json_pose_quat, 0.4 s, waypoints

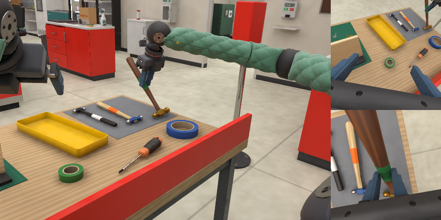R 912 -283 123, 32 0 -95, 0 -100 0, 23. L 642 295 276, 61 -48 -63, -64 -77 -3, 110. Camera 111 516 436, 61 -71 -35, -75 -66 4
{"right": {"position": [0.912, -0.283, 0.123], "rotation": [0.001, 0.987, 0.001, 0.161], "gripper": 0.023}, "left": {"position": [0.642, 0.295, 0.276], "rotation": [0.135, 0.847, -0.312, 0.408], "gripper": 0.110}}

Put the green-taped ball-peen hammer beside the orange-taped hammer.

{"right": {"position": [0.950, -0.283, 0.076], "rotation": [0.000, 0.990, 0.001, 0.139], "gripper": 0.000}, "left": {"position": [0.641, 0.296, 0.276]}}
